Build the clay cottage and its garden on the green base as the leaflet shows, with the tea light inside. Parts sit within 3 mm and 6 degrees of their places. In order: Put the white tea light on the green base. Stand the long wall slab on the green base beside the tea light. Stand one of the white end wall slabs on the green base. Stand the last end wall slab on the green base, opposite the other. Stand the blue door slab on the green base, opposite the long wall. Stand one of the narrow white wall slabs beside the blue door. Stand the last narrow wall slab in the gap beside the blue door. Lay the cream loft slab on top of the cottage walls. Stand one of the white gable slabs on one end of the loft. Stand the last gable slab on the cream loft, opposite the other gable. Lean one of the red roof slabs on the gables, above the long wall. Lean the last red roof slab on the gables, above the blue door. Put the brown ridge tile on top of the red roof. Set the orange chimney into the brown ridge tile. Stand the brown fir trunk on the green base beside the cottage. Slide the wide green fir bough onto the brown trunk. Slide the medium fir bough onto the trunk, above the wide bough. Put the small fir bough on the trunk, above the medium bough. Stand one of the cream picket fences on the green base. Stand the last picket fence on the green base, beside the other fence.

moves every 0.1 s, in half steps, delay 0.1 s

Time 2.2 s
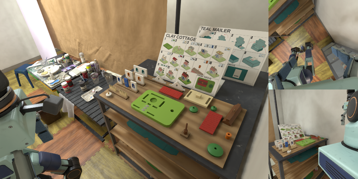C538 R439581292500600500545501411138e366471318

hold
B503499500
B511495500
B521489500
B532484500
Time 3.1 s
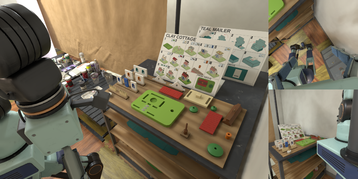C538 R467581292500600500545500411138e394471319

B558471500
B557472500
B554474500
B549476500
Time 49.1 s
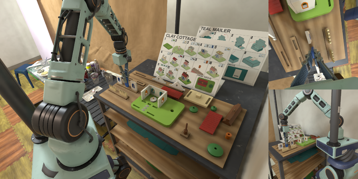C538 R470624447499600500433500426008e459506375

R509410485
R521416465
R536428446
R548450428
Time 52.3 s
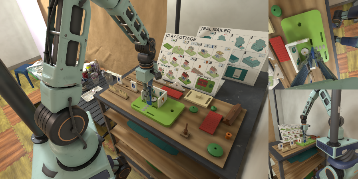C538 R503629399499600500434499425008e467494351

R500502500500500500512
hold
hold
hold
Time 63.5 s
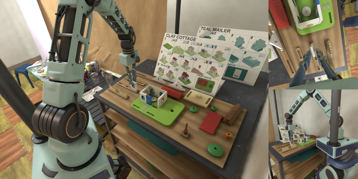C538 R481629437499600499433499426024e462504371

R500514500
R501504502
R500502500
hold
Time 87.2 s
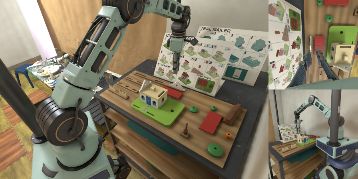C538 R546614430499600500447499415024e490518368

R518556506500532497500
R509554505502526499500
R503540500502518499500
R502518499
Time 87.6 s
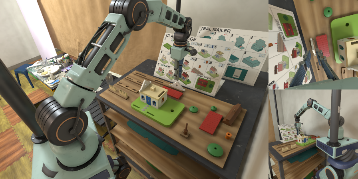C538 R548624431499600500434500425024e492523371

hold
R500498500
hold
hold
R500518500
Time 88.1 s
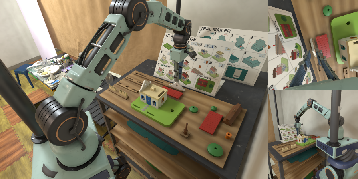C538 R548624431500600501433500425024e492523371

R500538500498500501500
R500548500
R500542500
R500530500
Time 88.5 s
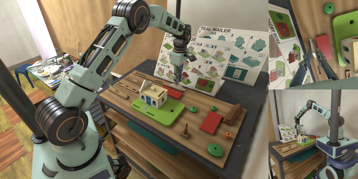C538 R548633431499600500433499426024e494527373

R500516500
R500506500
R500502500
hold
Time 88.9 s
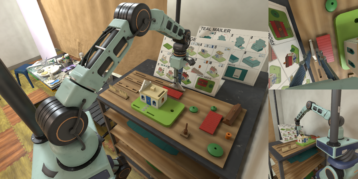C538 R548635431499600500433499425024e494528374

R500500500500500500476
hold
hold
hold
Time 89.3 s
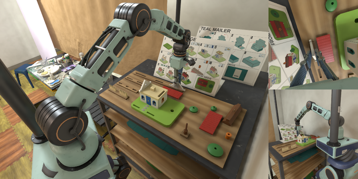C538 R548635431499600500433499425009e494528374

hold
hold
R500496500
R500474500500498500500
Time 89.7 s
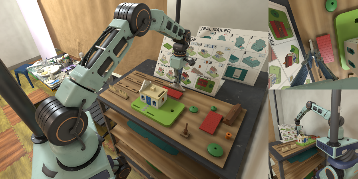C538 R548635431499600500433499425009e494528374

R499452498500494500500
R496442495500482500500
R491444489500470500500
R486452483500466500500
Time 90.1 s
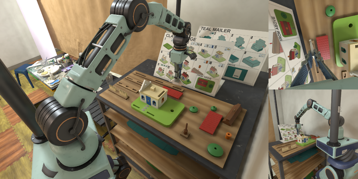C538 R547624430500600500444500417009e492522370

R481456479501464502500
R478462476498464501500
R479466474498464501500
R476472473498464501500
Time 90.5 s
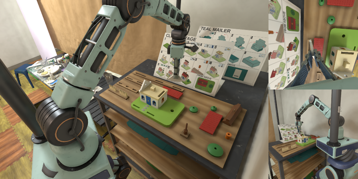C538 R542615424499600500472500404009e489513364

R475474472500464500500
R475476472500462500500e490470465
R475478472498462501500
R476480470498464501500
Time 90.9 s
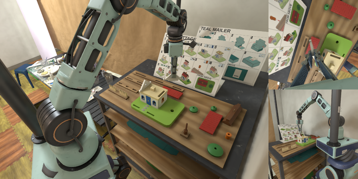C538 R537610418500600500500500400009e486506356

R473482470498464501500
R473482470500464500500
R473484470500464500500
R472484469498464501500
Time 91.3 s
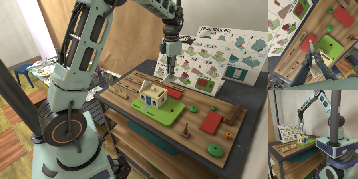C538 R531606411500600500528500404009e481500349

R471484467498464501500
R471486467498464501500
R470490465498464501500
R471498467498466501500
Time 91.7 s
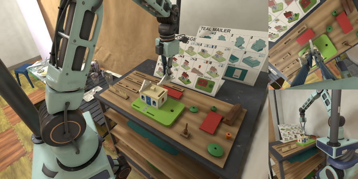C538 R525603405500600500550500413009e476495343

R472504469501468502500
R476514473501470502500
R482524478498474501500
R487532487498478501500
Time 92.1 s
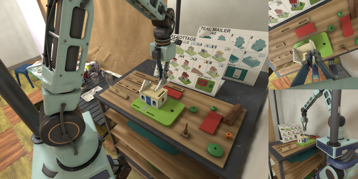C538 R520607398499600500570501429009e473493339

R495536494500480500500
R497522497500488500500
R499506498
hold
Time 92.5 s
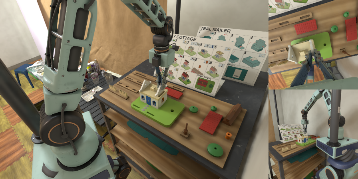C538 R519611398499600500575501434009e475493339

R500500500
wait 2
R501502502
R503504500
R503508500
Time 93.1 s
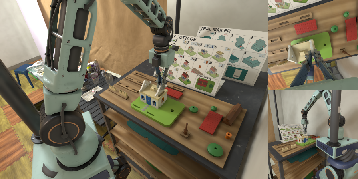C538 R519612398499600500575501434009e475494340

R500510500
R500510500
R500510500
R500512500
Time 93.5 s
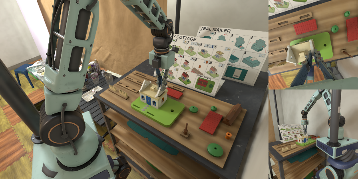C538 R519614398499600500575501434009e476494340

R500514500
R500510500
hold
hold
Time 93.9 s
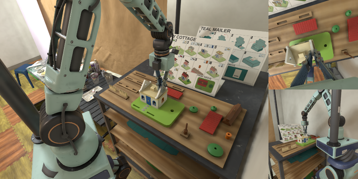C538 R519616398499600500575501434009e477495341

R500502500500500500511
hold
hold
hold
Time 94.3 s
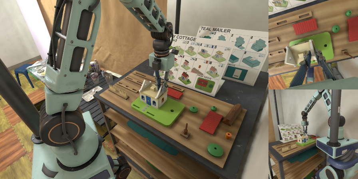C538 R519616398499600500575501434020e477495341

R500484500
R500456500
R510448512502500499540
R524466532503500497540
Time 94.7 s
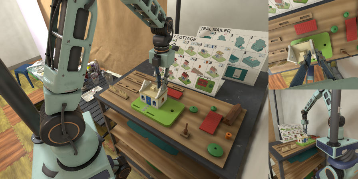C538 R521608400500600501575501434022e474493339

R537500552506500495540
R546536566508500494540
R549560571508500491540
R547576568510500490540
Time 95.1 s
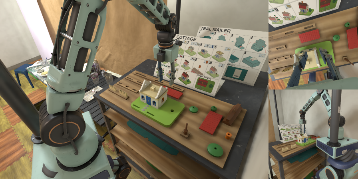C538 R529614412504600505575500434060e483500347

R538584557511500491540
R530592543511500491540
R521590529510500490540
R511582517508500491540
